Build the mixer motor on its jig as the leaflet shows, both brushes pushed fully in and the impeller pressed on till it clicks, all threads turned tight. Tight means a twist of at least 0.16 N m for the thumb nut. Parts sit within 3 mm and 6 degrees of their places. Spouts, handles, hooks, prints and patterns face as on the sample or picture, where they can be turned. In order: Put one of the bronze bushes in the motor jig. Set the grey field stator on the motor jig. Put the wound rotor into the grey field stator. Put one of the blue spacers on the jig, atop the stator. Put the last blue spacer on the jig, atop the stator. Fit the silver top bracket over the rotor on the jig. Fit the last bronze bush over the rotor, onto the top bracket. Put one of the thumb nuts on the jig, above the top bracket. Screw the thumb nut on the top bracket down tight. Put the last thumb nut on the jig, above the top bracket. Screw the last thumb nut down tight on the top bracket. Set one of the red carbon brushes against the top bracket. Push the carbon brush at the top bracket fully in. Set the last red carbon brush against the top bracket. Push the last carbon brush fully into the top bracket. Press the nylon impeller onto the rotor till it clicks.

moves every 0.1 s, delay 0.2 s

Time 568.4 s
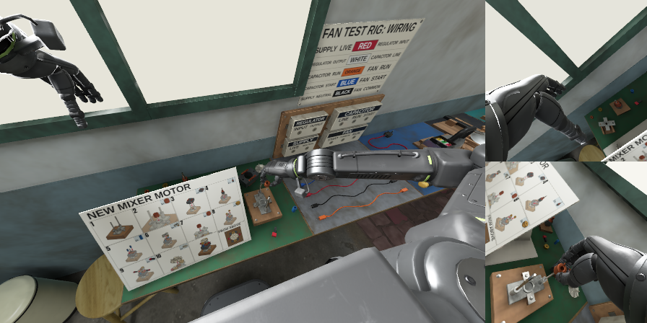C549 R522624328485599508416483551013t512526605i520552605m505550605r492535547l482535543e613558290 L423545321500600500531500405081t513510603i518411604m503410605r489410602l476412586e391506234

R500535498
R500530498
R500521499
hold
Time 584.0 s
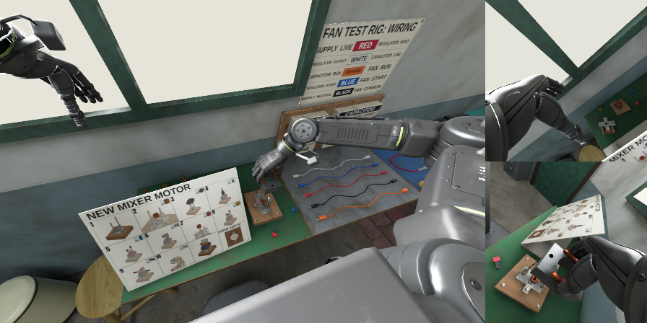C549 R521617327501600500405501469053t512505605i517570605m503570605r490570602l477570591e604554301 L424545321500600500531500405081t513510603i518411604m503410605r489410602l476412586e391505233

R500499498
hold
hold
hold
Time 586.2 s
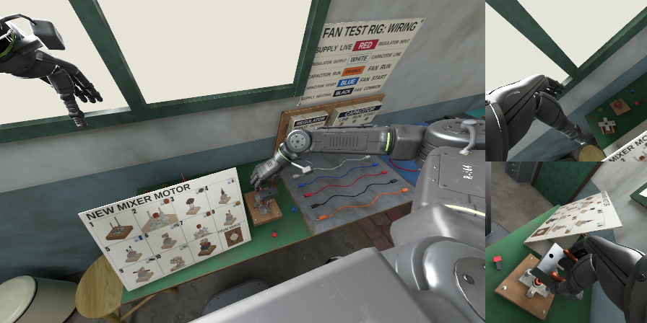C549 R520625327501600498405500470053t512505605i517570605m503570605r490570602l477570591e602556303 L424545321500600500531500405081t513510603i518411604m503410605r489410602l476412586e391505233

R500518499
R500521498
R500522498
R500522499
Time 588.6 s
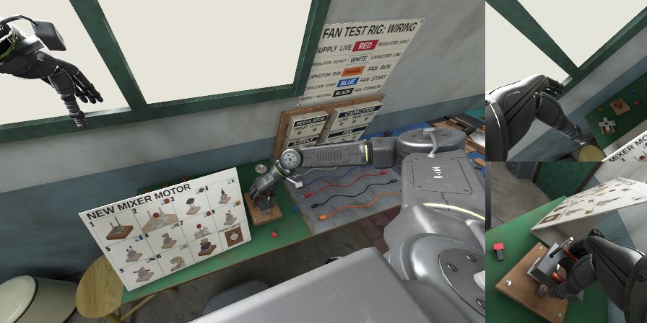C549 R520644327501600498405500470066t512499605i517577605m503578605r489578602l477578591e598563307 L424545321500600500531500405081t513510603i518411604m503410605r489410602l476412586e391506233

R500491499
R500482499
R500472498
R500462498
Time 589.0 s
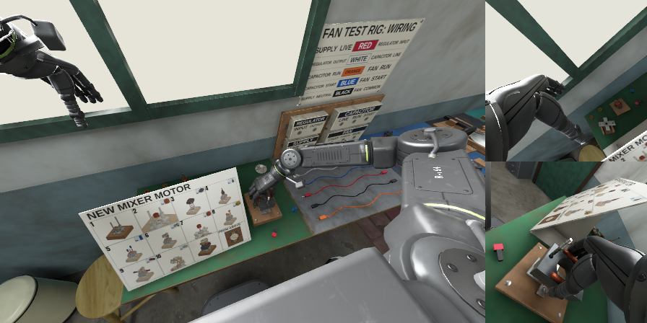C549 R520643327501600498405500470065t513500605i518578605m503578605r489578602l477580590e598562306 L423545321500600500531500405081t513510603i518411604m503410605r489410602l476412586e391506233

R500455499
R500456499e507483495
R500464499
R500475499
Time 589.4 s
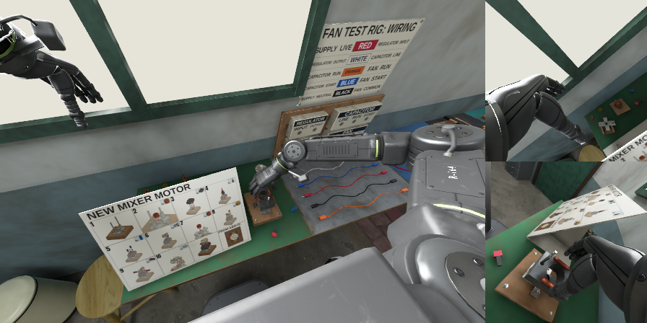C549 R520631327501600499405500470065t513500605i518578605m503578605r489578602l477580590e601558304 L423545321500600500531500405081t513510603i518411604m503410605r489410602l476412586e391506233

R500486499
hold
hold
hold
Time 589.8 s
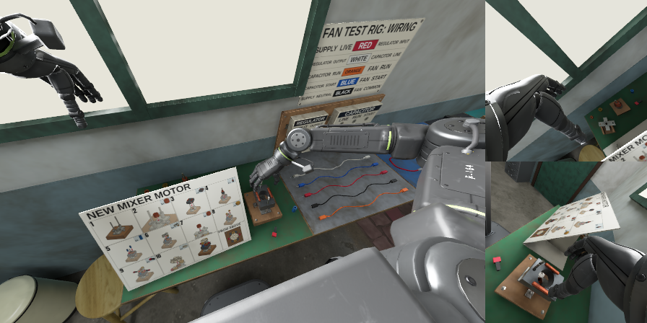C549 R520622327501600499405500470065t513500605i518578605m503578605r489578602l477580590e602555303 L423545321500600500531500405081t513510603i518411604m503410605r489410602l476412586e391506233

hold
Ri500501500
Rt500498500i500504500m500502500r500494499l500498501
Rt500494500i501508500m501506501r500478493l502483503
Rt500491499i502509499m501509500r502458472l505461493
Rt500492499i502507499m502509500r502463458l506455471
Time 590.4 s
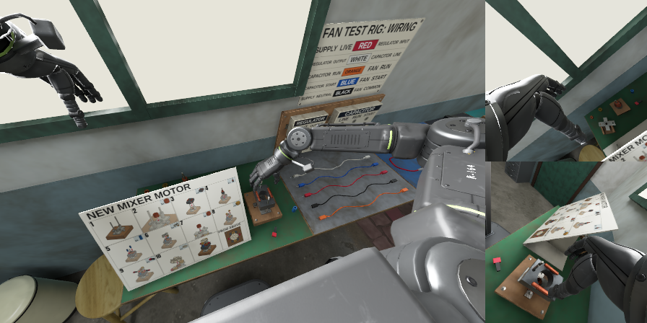C549 R520622327501600498405500470071t513498605i518582606m504581605r489570601l477575592e602555303 L423545321500600500531500405081t513510603i518411604m503410605r489410602l476412586e391505233

Rr502480465l503473459
hold
Rl500501488
Rr500500498l500501497
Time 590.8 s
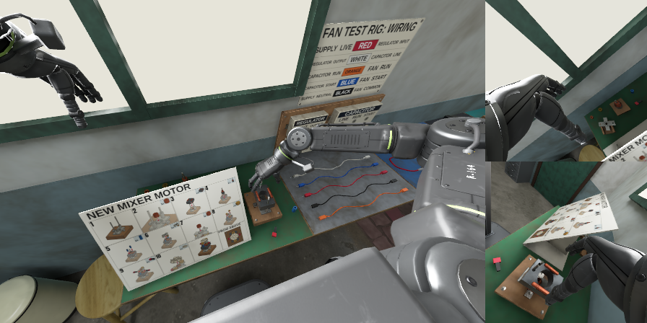C549 R520622327501600498405500470081t513490603i520589604m506589605r491533560l482532555e602555303 L423545321500600500531500405081t513510603i518411604m503410605r489410602l476412586e391505233

Rt500502501i500498501r500501497l500500498
R497497501500501500500t500510501i500492501m500494500
R494493505500503500500t500515501i500489501m500489500
R485490514500507501500t500511501i500489500m500489500r500500499
R474489525500512501500t500506500m500489500
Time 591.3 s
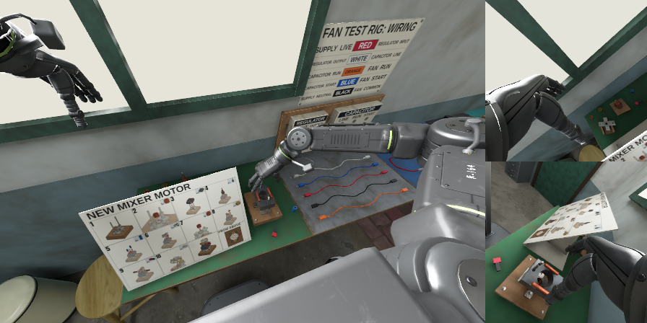C549 R520622327501600498404500471078t513494604i520583606m506586605r491534556l482533551e602555304 L423545321500600500531500405081t513510603i518411604m503410605r489410602l476412586e391505233

R463489536500516502500t500502499i500493499m500488500
R454490543500518502500t500502498i500489500m500488500e463493528
R448491545501519502500t500507499i500489500m500495500
R444491543501519501500t500510500i500495500m500495500
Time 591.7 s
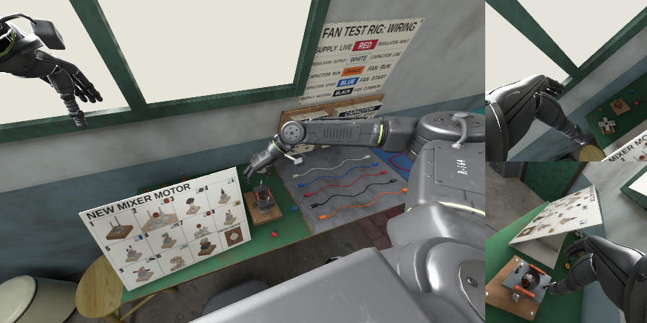C549 R511619336499600498401499483055t513504605i520572605m506571606r491534556l482533551e594554310 L423545321500600500531500405081t513510603i518411604m503410605r489410602l476412586e391506233

R440490535501519501500t500502500
R435490525501518501500t500511499i500494499m500491498r500500498l501500498e444487524
R431493513502517501500t500503500i500499500m500499500r501500500l501500500e440485521
R428498504502516501500t500508499i500495499m500496499r500500499l500500499e435481517
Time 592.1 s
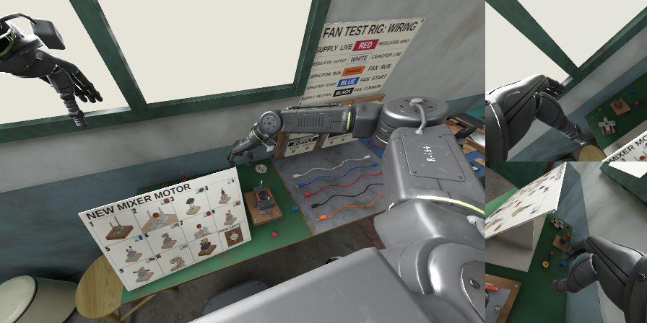C549 R493616349498600498400498504041t513511605i520565605m505564605r491534555l482533551e578551319 L424545321500600500531500405081t513510603i518411604m503410605r489410602l476412586e391505233

R427503498502515500500t500499500i500502500m500503500r500500501l500500501
R427507495501514500500m500502500
R428509494501513500500
R429511494501512500500
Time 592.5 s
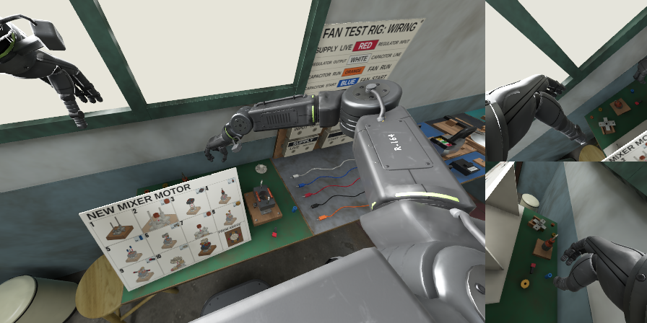C549 R470616352498600499402499522032t513517604i520562605m506562605r492534555l482533550e556546324 L424545321500600500531500405081t513510603i518411604m503410605r489410602l476412586e391505233

R434513494501511500500
R442515494501509499500
R457516495501507499500
R474516496
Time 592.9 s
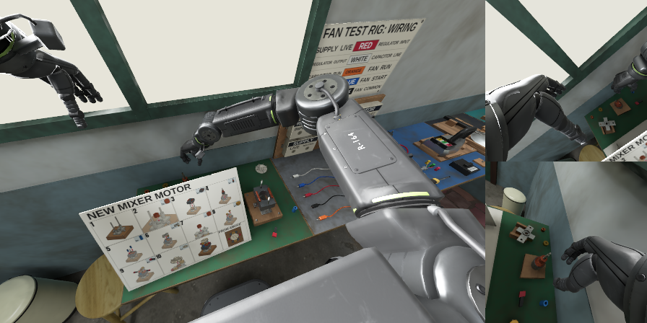C549 R448620350499600499406500535035t513516604i520563605m506564605r492534556l482533550e534548323 L424545321500600500531500405081t513510603i518411604m503410605r489410602l476412586e392505233

R488513497
R496508498
hold
hold
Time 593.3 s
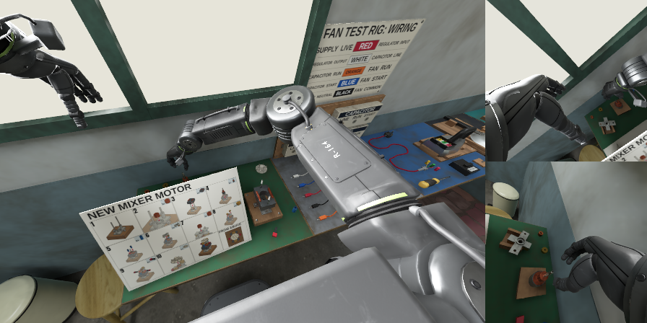C549 R439625350500600499408501539035t513516604i520563605m506564605r492534556l482533550e526551322 L424545321500600500531500405081t513510603i518411604m503410605r489410602l476412586e392505233

hold
hold
hold
hold
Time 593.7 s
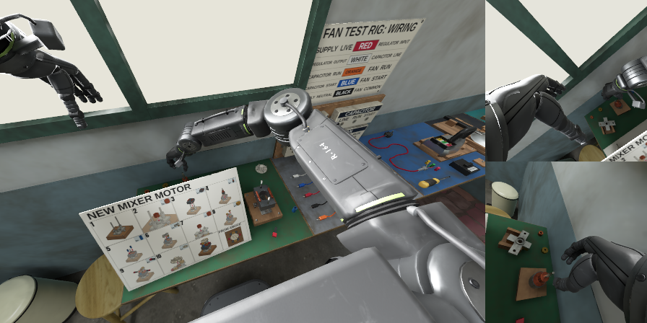C549 R439626350500600500408500539035t513516604i520563605m506564605r492534556l482533550e526552322 L424545321500600500531500405081t513510603i518411604m503410605r489410602l476412586e392506233

R503499499
hold
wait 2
R502500499
R502505499e501510501
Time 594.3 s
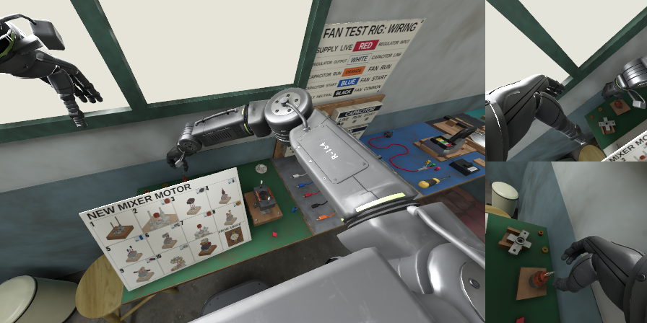C549 R439626350500600500408500539035t513516604i520563605m506564605r492534556l482533550e526551322 L424545321500600500531500405081t513510603i518411604m503410605r489410602l476412586e391506233

R502511498e502515500
R501519498e499524500
R501526498
R501530498
R501531499
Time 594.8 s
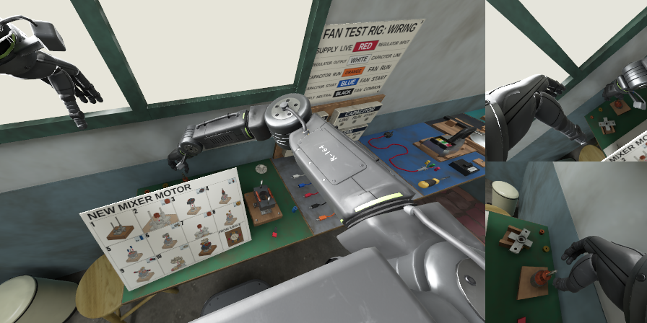C549 R439630349500600499408500539035t513516604i520563605m506564605r492534556l482533550e526557322 L424545321500600500531500405081t513510603i518411604m503410605r489410602l476412586e391506233

R501528499
R502525499t500503500i500498500m500498500
R502519499t500505500i500496500m500496500
R502514499i500496500m500496500
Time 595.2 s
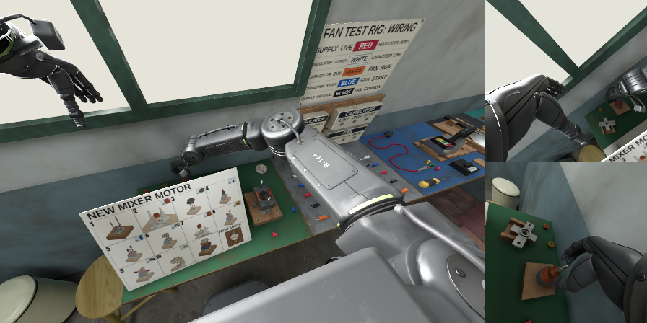C549 R439640349500600499408500539035t513516604i520563605m506564605r492534556l482533550e525564321 L424545321500600500531500405081t513510603i518411604m503410605r489410602l476412586e392505233

Rt500504500i500496500m500496500
Rt500503500i500496500m500496500
Rt500503500i500496500m500496500
R501500498t500503500i500496500m500496500
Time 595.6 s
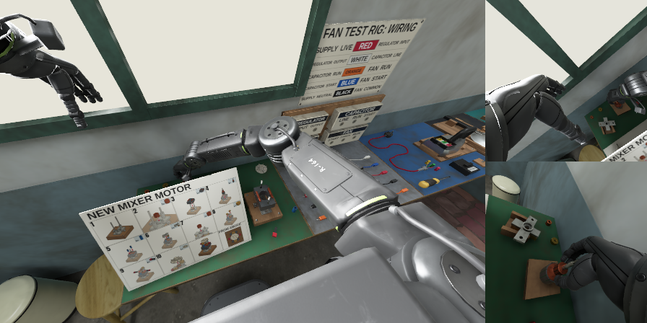C549 R439644349500600499408500539024t513521604i520558605m506558605r492534556l482533550e524567320 L424545321500600500531500405081t513510603i518411604m503410605r489410602l476412586e392505233

Rt499504500i500496500m500496500
Ri500496500m500496500
Rt500499500i500501500m500496500
Rt500501500i500499500m499500500
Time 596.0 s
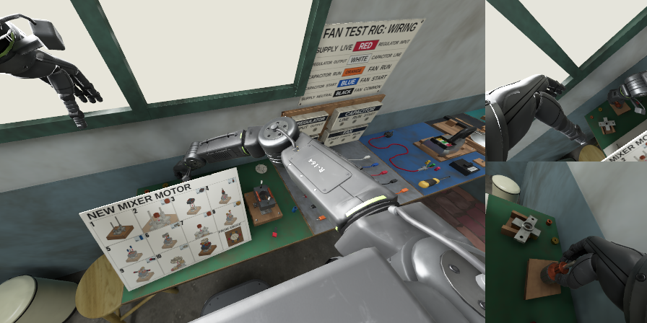C549 R439645349500600500408500539018t512524605i520554605m506554605r492534556l482533550e524567320 L424545321500600500531500405081t513510603i518411604m503410605r489410602l476412586e392505233

Rt501508498i499497499m500498499r500500499l500500499
Rt502515496i499493498m500495498r500500497l500500498
Rl501500498
R502499499i499493498l501500498
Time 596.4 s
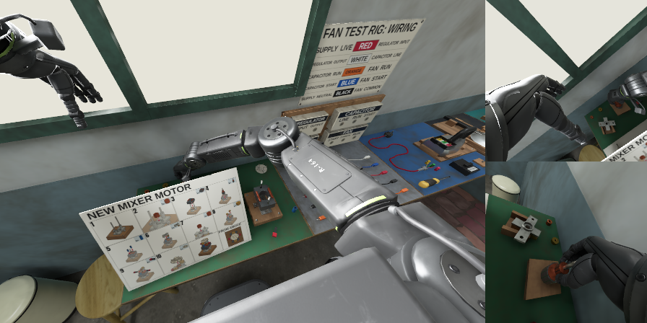C549 R439645349500600500408500539017t512524604i520554605m505553605r492534555l482533550e524567320 L424545321500600500531500405081t513510603i518411604m503410605r489410602l476412586e392506233

R502495499m499494497r500500498l501501498
R501489499t501513496r500500498
R503479499500499500500i499493498r500500498l500500498e503486504
R507467499500496499500t501515495i499492497m500494497r500500498l500500498e509478506
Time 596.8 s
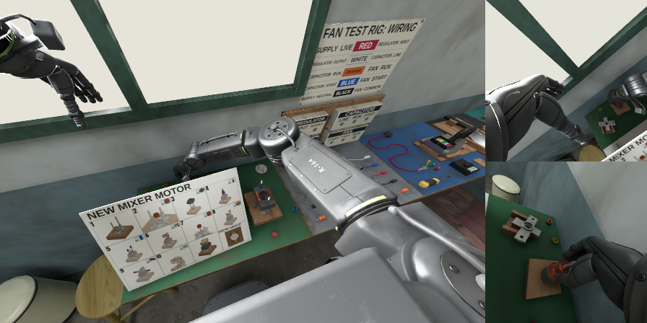C549 R439644349500600499408500539015t513525604i520554605m505552605r492534552l483533547e524567320 L424545321500600500531500405081t513510603i518411604m503410605r489410602l476412586e392506233

R518455499500492498500t501517494i499491497m500493497r500500498
R531449498499488497500r500500498l500500498
R543447498498485496500r500501498
R551448498498482496500l500501498
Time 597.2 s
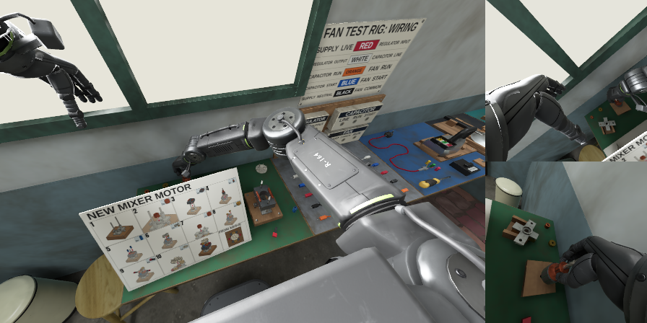C549 R444632349502600500406502533014t512526604i520553605m505552605r492534549l482533545e531558323 L424545321500600500531500405081t513510603i518411604m503410605r489410602l476412586e392505233

R555449497499481496500
R558451497499480497500e554482502
R559452496499480497500m500492497r499501499l500501499e554483498
R560454496499480498500e552485495
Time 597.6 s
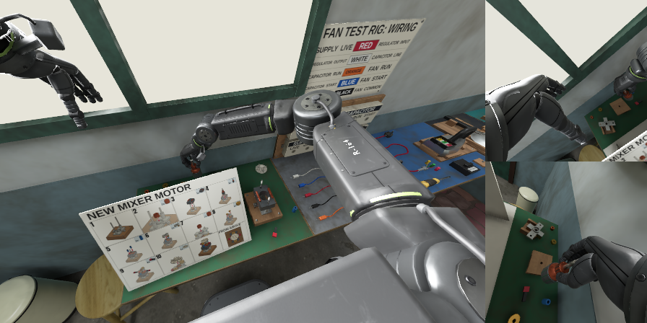C549 R458618349506600499401506516014t512526604i520553605m505552605r492535548l482534543e548551325 L424545321500600500531500405081t513510603i518411604m503410605r489410602l476412586e391505233

R561456495499480498500
R562458495500480499500
R564462493499479500500
R566467490499479500500
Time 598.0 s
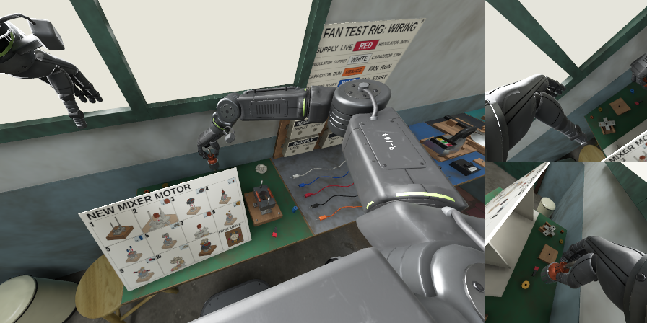C549 R477604348508600501401508494014t512526604i520553605m505552605r491535547l482535542e566547323 L424545321500600500531500405081t513510603i518411604m503410605r489410602l476412586e391506233

R567476484499479501500e549500481
R566488475499479502500e550503477
R562501467498478502500
R558511459498478503500
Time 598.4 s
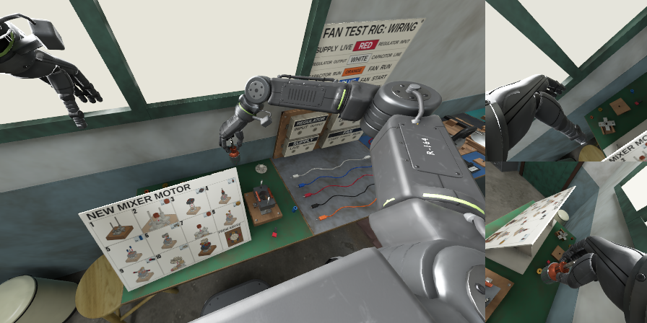C549 R498595345507600503404507471014t512526604i520553605m505552605r491535547l482535542e583546316 L424545321500600500531500405081t513510603i518411604m503410605r489410602l476412586e391506233

R549523459497478503500
R540535463497479504500
R528543472497481503500
R517545482497486502500e505516496
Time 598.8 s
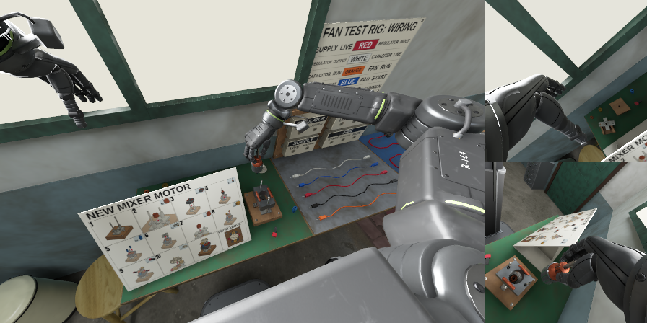C549 R515599333503600502414503449014t512526604i520553605m505552605r491535547l482535542e597552308 L424545321500600500531500405081t513510603i518411604m503410605r489410602l476412586e391505233

R508543491498491501500e497514502
R503540496499495501500e495511504
R501536497
R500529497
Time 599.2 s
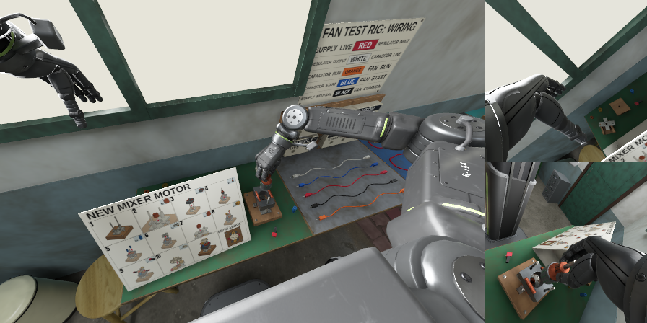C549 R521615328500600500423500436014t512526604i520553605m505552605r491535547l482535542e598557307 L423545321500600500531500405081t513510603i518411604m503410605r489410602l476412586e391506233

R500520498
hold
hold
hold
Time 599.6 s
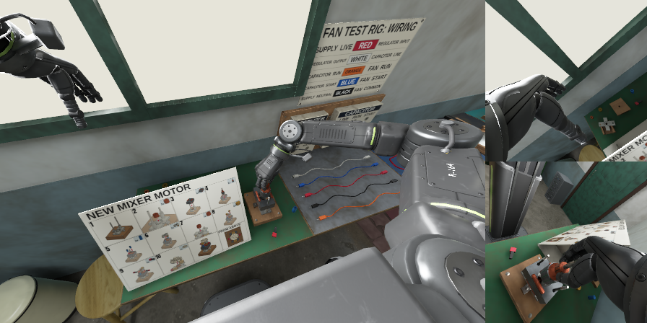C549 R521624327499600499424499435014t512526604i520553605m505552605r491535547l482535542e597560307 L424545321500600500531500405081t513510603i518411604m503410605r489410602l476412586e391505233

hold
hold
hold
hold
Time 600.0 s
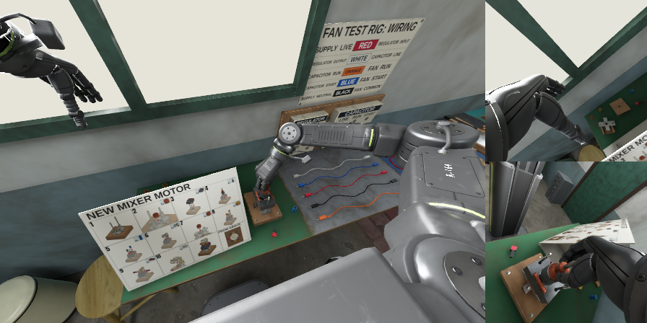C549 R521625327499600500424499435014t512526604i520553605m505552605r491535547l482535542e597560307 L424545321500600500531500405081t513510603i518411604m503410605r489410602l476412586e391505233

R499498498
hold
hold
hold
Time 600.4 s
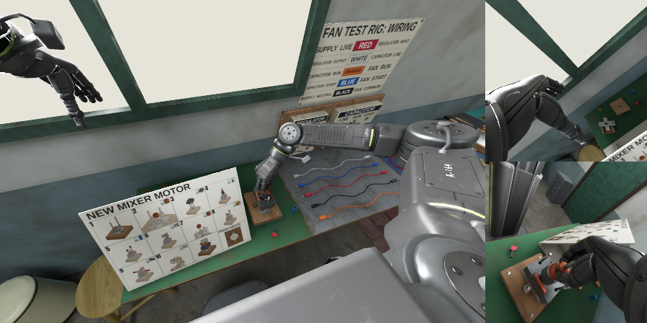C549 R521625327499600500424499436014t512526604i520553605m505552605r491535547l482535542e597560307 L424545321500600500531500405081t513510603i518411604m503410605r489410602l476412586e391505233

R499498499
R499499500499500500500
R499501500
R499503500499500501500
R499505500
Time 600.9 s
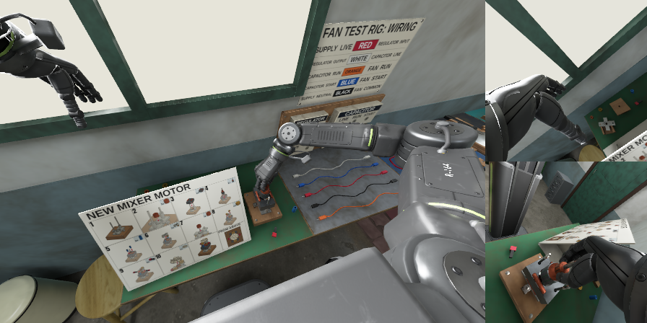C549 R521625327499600499424499436014t512526604i520553605m505552605r491535547l482535542e597560308 L424545321500600500531500405081t513510603i518411604m503410605r489410602l476412586e391505233

R500505499
R500505499
R500505498
R500505498
